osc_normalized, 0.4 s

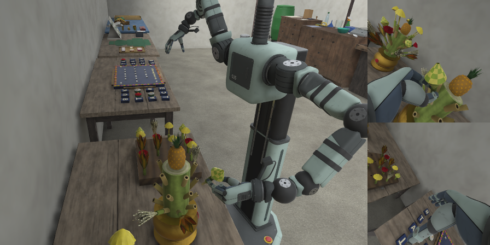R 182 -545 1159, 0 0 -100, 100 0 0, 81, tips 13 -10 103, 18 89 104, 3 90 105, -11 90 102. L 462 354 1002, 38 -92 -4, -91 -38 13, 2, tips 13 -29 104, 14 -48 105, 6 -38 53, -8 -36 47. Base. Camera 803 849 1513, -39 -79 -47, -90 43 3

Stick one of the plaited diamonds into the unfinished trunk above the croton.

[0.000, 0.000, 0.000, 0.000, 0.000, 0.000, -1.00, 0.000, 0.000, 0.000, 0.000, 0.000, 0.000, 0.000, 0.000, 0.000, 0.000, 0.000, 0.000, 0.164, 0.077, -0.049, -0.045, -0.043, 0.093, 1.00, 0.000, 0.000, 0.000, 0.000, 0.000, 0.000, 0.000, 0.000, 0.000, 0.000, 0.000, 0.000, 0.000, 0.000, 0.000]
